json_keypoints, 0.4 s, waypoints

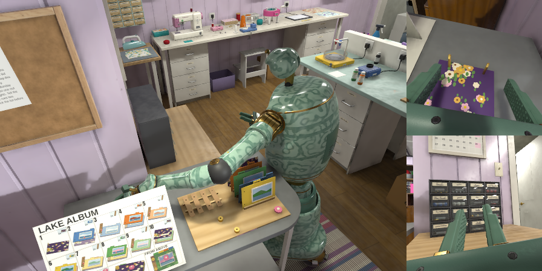R 396 -70 79, 68 56 46, 56 -81 15, 25. L 476 824 57, 51 71 -48, 81 -58 0, 92. Base. Camera -291 1121 936, 52 -62 -59, -79 -61 -7
{"right": {"points": [314.1, -137.5, 23.5, 383.6, -51.6, 75.4, 409.0, -88.0, 82.3]}, "left": {"points": [414.1, 739.0, 114.6, 521.3, 791.6, 57.3, 430.5, 857.0, 56.9]}, "base": [0.0, 0.0, 0.000]}

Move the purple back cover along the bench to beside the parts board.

{"right": {"points": [314.1, -137.6, 23.4, 383.6, -51.8, 75.4, 408.9, -88.2, 82.2]}, "left": {"points": [416.4, 763.6, 108.8, 524.1, 817.3, 53.6, 433.3, 882.8, 53.6]}}
